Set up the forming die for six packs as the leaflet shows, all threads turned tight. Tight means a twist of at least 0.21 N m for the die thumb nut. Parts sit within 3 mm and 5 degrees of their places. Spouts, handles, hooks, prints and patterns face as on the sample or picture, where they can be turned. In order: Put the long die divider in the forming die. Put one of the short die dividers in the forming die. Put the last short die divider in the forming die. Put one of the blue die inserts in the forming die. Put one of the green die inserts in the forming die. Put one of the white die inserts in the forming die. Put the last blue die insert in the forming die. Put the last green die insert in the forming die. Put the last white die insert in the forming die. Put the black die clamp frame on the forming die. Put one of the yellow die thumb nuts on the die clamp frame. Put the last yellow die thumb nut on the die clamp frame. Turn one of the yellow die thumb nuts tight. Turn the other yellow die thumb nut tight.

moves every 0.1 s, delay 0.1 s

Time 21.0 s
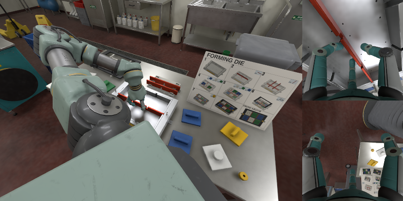C550 R610567204500600500447500585142t500418647i571541647m429541647e602531138 L479642360505600508548490587052t500532646i530482647m471482647e414550351 E558550

hold
L499498498498500501500
L499498498495500502500
L499492497493500503500
L499482498494500503500
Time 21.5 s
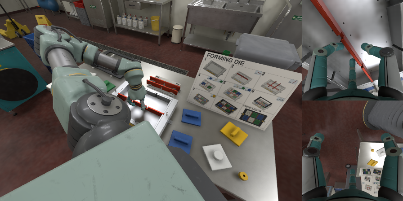C550 R610567204500600500447500585142t500418647i571541647m429541647e602531138 L479641360503600505549494587051t500533646i529483647m472483647e414550351 E558550

L501473502e498500498
L504470508e498501498
L511474520499500501500
L520484535
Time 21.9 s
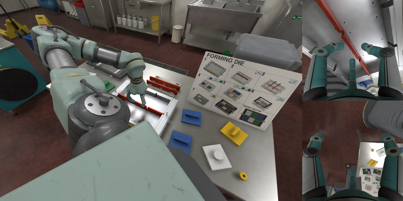C550 R610567203500600500447500585142t500418647i571541647m429541647e602531138 L479633361501600501549499587051t500533646i529483647m472483647e413550350 E558550

L528492547
L532497553500501500500
L532499555
L532498554
